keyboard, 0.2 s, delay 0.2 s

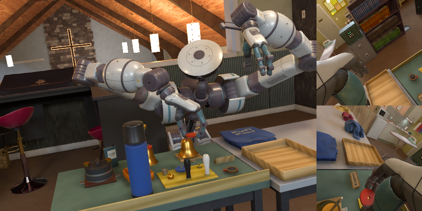R 91 352 1174, 1 100 -1, 89 -2 -46, 41, tips 22 27 153, 34 88 154, 9 89 155. L 368 139 1213, 0 100 0, -19 0 98, 119, tips 21 14 152, 30 -130 154, 6 -130 154. Base. Camera 483, -2 19 98, 99 11 0

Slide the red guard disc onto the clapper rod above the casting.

R> a5 r24 w21 x15
